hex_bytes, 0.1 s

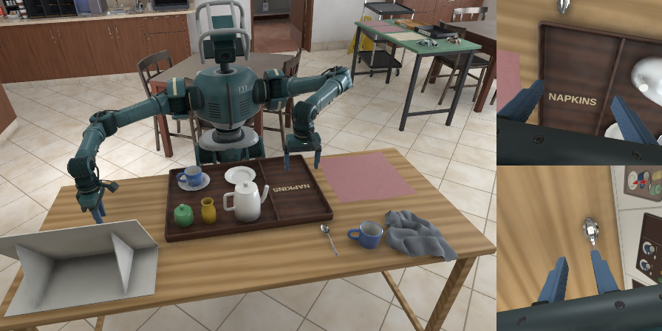R -534 766 849, 1 100 -1, 14 -1 -99, 32. L 163 663 973, 0 100 1, -100 0 -7, 93. Base. Camera 863, -2 56 83, 100 4 0

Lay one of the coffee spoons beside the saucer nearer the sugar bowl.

7B58468767FE810804BBC800800800800800800274800800800
